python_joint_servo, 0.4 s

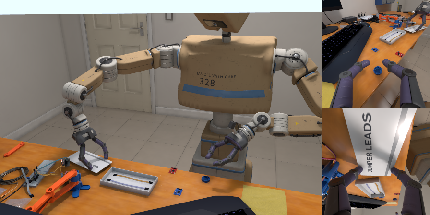R joints 91 49 -107 48 -68 35 -71, 469 -440 26, 9 40 -91, -96 28 2, 68, tips 0 -41 146, 0 43 147. L joints 42 37 -78 125 3 -46 141, 409 21 87, 64 -64 -42, -71 -71 0, 30, tips 0 23 146, 0 -23 147. Torso joints 399. Camera 1277 153 672, -86 -32 -40, -34 94 -4
right.servo_j([1.593, 0.854, -1.872, 0.830, -1.190, 0.609, -1.231])
right.gripper.move(0.068)
right.move_thumb(0.000, -0.041, 0.146)
right.move_index(0.000, 0.043, 0.147)
left.servo_j([0.728, 0.651, -1.355, 2.185, 0.047, -0.808, 2.455])
left.gripper.move(0.030)
left.move_thumb(0.000, 0.023, 0.146)
left.move_index(0.000, -0.023, 0.147)
torso.move(0.399)

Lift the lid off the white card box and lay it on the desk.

right.servo_j([1.561, 0.855, -1.859, 0.828, -1.157, 0.597, -1.222])
right.gripper.move(0.053)
right.move_thumb(0.000, -0.033, 0.145)
right.move_index(0.000, 0.030, 0.145)
left.servo_j([0.728, 0.650, -1.353, 2.185, 0.044, -0.810, 2.456])
left.move_thumb(0.000, 0.024, 0.147)
